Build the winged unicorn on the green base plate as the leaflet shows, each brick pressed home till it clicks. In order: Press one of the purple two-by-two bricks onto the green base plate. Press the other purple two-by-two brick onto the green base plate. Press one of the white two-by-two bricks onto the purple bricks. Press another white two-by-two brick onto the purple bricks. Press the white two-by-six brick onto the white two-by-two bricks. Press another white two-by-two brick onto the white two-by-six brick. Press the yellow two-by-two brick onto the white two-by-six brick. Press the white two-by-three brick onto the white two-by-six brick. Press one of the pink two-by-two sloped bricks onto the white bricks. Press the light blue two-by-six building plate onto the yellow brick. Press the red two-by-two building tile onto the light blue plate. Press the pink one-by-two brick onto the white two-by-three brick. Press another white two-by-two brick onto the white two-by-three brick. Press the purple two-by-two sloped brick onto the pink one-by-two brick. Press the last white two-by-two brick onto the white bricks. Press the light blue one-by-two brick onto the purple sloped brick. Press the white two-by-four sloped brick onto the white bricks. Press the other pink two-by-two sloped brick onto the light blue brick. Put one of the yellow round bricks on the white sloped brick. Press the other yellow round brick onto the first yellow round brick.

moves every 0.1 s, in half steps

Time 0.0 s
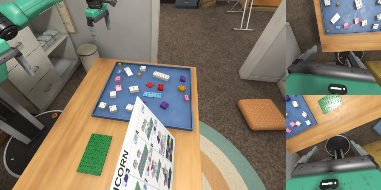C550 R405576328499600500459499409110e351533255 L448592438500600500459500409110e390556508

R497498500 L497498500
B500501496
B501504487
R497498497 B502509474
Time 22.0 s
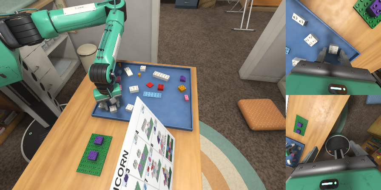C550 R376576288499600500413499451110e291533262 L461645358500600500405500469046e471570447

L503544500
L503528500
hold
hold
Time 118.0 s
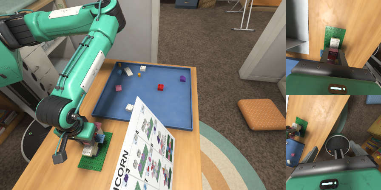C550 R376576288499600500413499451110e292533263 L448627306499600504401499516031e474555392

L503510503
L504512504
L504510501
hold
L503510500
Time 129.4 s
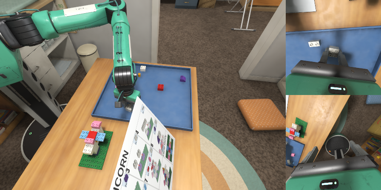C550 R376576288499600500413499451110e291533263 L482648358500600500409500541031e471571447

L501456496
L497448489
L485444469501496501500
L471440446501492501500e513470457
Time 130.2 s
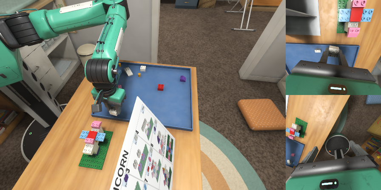C550 R376576288499600500413499451110e291533263 L468623335501600500405500531031e476561427

L435474385499484501500e501452375
L435486388500484500500e494460377
L441502399500486500500e489474389
L450512413497488500500e485482404
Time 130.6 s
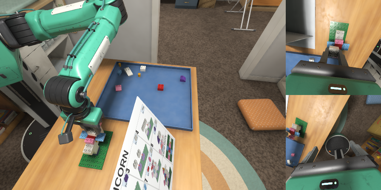C550 R376576288499600500413499451110e291533263 L453618311500600501402500519031e475553400

L467520439497492500500
L482522464499496501500
L494516483499498501500
hold
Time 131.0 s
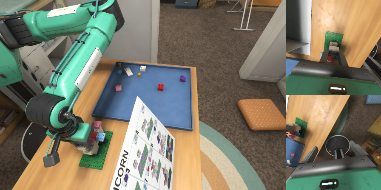C550 R376576288499600500413499451110e292532263 L447622302500600500401500515031e473553390

hold
L506512500
L507522501501500501500
L506530503
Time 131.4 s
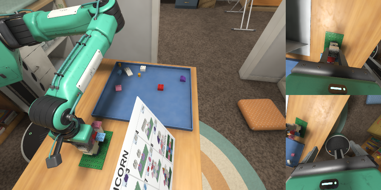C550 R376576288499600500413499451110e291532263 L447624302500600500401499515031e474554390

L504534504
L503528506
L502518504
L501510501
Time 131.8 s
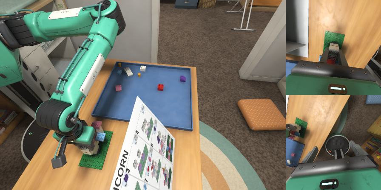C550 R376576288499600500413499451110e291532263 L447629303499600500401499515031e474556390

hold
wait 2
L504512501
L504518501
L506522503
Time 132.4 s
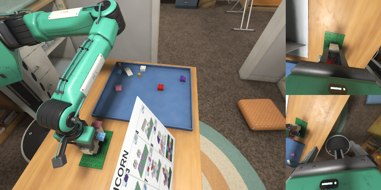C550 R376575288499600500413500451110e291532263 L447629303499600500401499515031e474556390

L506526505
hold
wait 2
L504514501
L503506500503500500510
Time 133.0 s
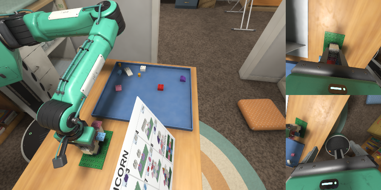C550 R376576288499600500413499451110e292533263 L447630303499600500401499515031e474557391

L503504500501500501509
L501504499500500500500e497488494
L501502499
L501500499
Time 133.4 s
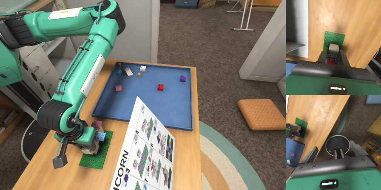C550 R376576288499600500413499451110e292532263 L447630303499600500401499515040e474556390

L503488500
L504472498
L504464501
L506464508500500500504
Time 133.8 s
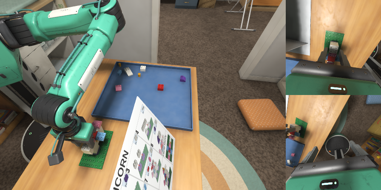C550 R376576288499600500413499451110e291532263 L448624304500600500401500515040e474554391

L517474526
L530486547e506490549
L544498571e510500577
L556504587501502501500e511514597
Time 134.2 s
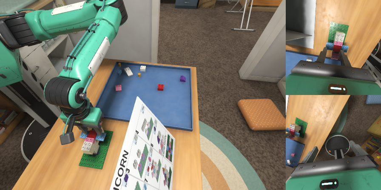C550 R376576288499600500413500451110e292533263 L455620316500600500401500515044e476554403

L564510598e507522607
L567514601e500524609
L570516598e494530606
L573518595500502500500e487530602
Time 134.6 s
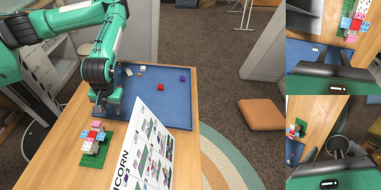C550 R376575288499600500413500451110e291532263 L470622338500600500401500516044e476560427

L577522593
L578522592
L581522589503502500500
L585522587
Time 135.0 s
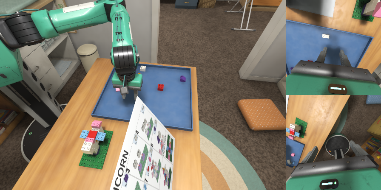C550 R376576288499600500413500451110e291533263 L485625356499600500402500517044e471568447

L587524586
L589524583
L591524579500502500500
L592524577
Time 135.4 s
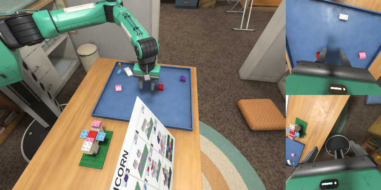C550 R376576288499600500413500451110e291533263 L504629374499600500402499518044e467573458

L596524576
L600524571
L601522567501502499500
L603522566
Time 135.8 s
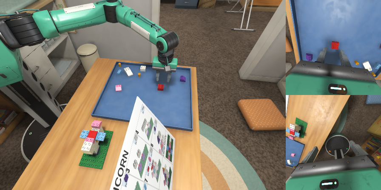C550 R376576288499600500413499451110e291533263 L528634393499600500402499519044e466574459

L604522561
L604522559
L597520552501502499500
Re486498498 L585518541e518484457
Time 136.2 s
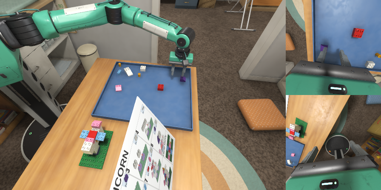C550 R376576288499600500413499451110e291533263 L549638405499600500402499520044e470572450

L563516526e513484466
L540512513
L520512505
L511506500
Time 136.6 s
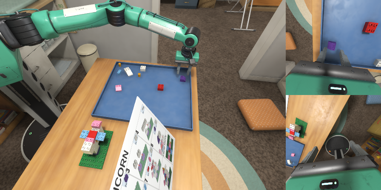C550 R376576288499600500413499451110e291533263 L556640409500600500402500520044e473570442

hold
hold
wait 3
L506508497
hold
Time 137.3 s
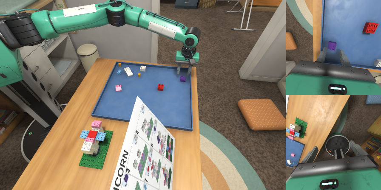C550 R376576288499600500413499451110e291533263 L556640408500600500402500520044e473570442

hold
hold
L511524497
L515544495
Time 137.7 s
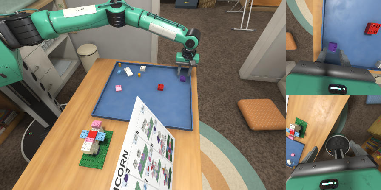C550 R376576288499600500413500451110e291533263 L556641408500600500402500520044e474570440

L513556495
L508554497
L506536500
hold
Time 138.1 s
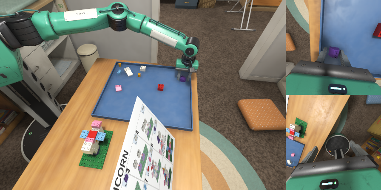C550 R376576288499600500413499451110e291533263 L557651407500600500402500520044e475573436

hold
L506504500500500500460
L506506500500500500460
L506506500500500500460
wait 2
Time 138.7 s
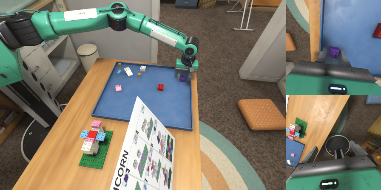C550 R376576288499600500413499451110e291533263 L557651407500600500402500520044e475573436

hold
hold
L504506498500500500490
L504506498500500500490
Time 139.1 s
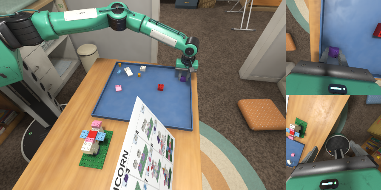C550 R376576288499600500413499451110e291533263 L557651407500600500402500520031e475572436

L506506500499500501490
hold
hold
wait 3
L506502500
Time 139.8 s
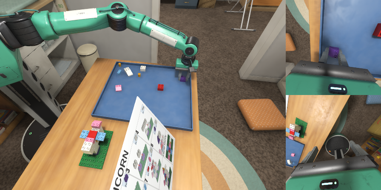C550 R376576288499600500413499451110e291533263 L557651407500600500402500520031e475573436

L506498500501498501500
L504498504500486500500
L505502510500472500500
L506506514500466500500
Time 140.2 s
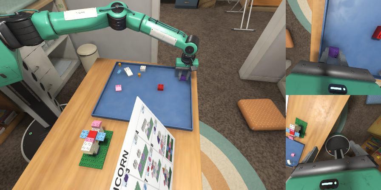C550 R376576288499600500413499451110e291533263 L557649408500600500400500509031e475572437

L506506514500466500500
L506506511500470500500
L506506508500476500500
L506508505500482500500
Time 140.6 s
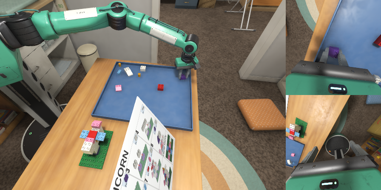C550 R376576288499600500413499451110e291533263 L558649411500600500401500487031e474573439

L504510504500488500500
L504510501501494501500
L506510500
L506510497
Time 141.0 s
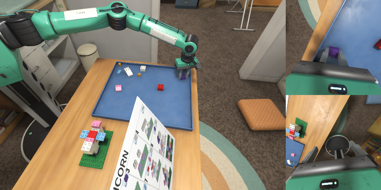C550 R376576288499600500413499451110e291533263 L558650411500600500402500481031e474573438

L506508500500500500510
L506508500500500500509
hold
hold
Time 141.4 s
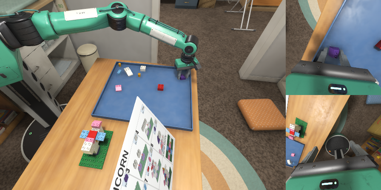C550 R376576288499600500413499451110e291533263 L558651411500600500402500481040e474573438

hold
hold
L506488500
L506472500
L503466500499502501500
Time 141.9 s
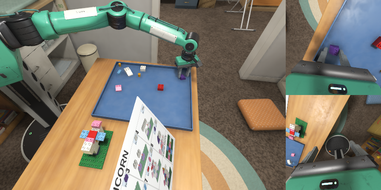C550 R376576288499600500413499451110e291533263 L558646411500600500402500481040e474572439

L504466498499508501506
L506472500500522500500
L504482498501540501500
L501492499501562501500
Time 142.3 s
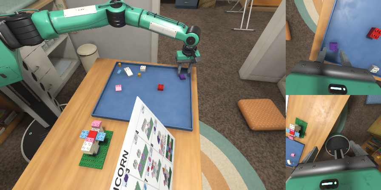C550 R376576288499600500413499451110e291533263 L557640412500600500400500498046e473571442

L501498499499578501500
L500502500500586503500
L501504499501590501500
L501506499500590500500
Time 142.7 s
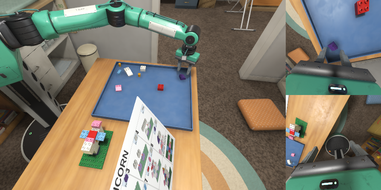C550 R376576288499600500413499451110e291533263 L557639411500600500424500565046e473571443

L501508499499590501500
Re486500498 L503508500500582503500e495494517
L501508499501570501500e493492516
L501508499500550500500
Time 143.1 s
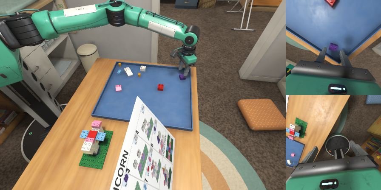C550 R376576288499600500413499451110e291533263 L556639411500600500472500596046e473571444

L503508500500530500500
L506508500
hold
hold
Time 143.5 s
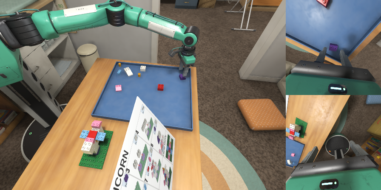C550 R376576288499600500413499451110e291533263 L556640411501600500480500598046e473571444

hold
L503524500499502501500
L503544500500504503500
L504552498501502501500
